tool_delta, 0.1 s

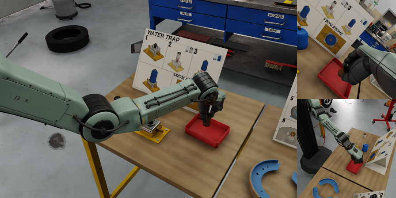R 180 730 789, 0 100 0, 52 0 86, 22, tips 19 34 148, 31 75 150, 7 75 150, -13 51 67. Camera 824, -4 62 78, 100 7 0

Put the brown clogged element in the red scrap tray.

R500500514500500500485t501514496i499493498m500494497r500500500
